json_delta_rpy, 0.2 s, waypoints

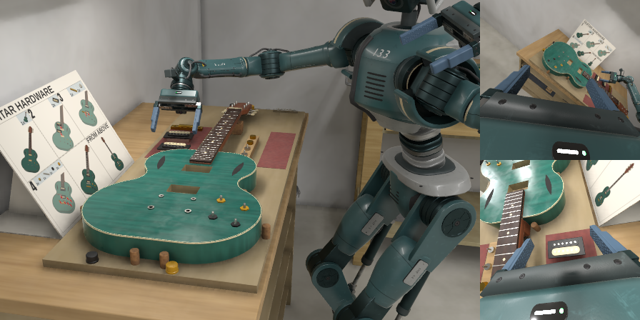R 611 -192 96, 25 74 -62, 95 -32 0, 110. L 180 348 411, 89 -7 -46, 5 -97 24, 110. Base. Camera 699 1265 616, -17 -90 -39, -98 19 1

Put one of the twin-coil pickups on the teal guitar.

{"right": {"position": {"x": 6.2, "y": -2.1, "z": -15.9}, "rotation": {"roll": -0.6, "pitch": 0.3, "yaw": -4.0}}, "left": {"position": {"x": 0.0, "y": 0.0, "z": 0.3}}, "base": {"forward": -0.1, "left": -0.1, "turn_left": 0.0}}
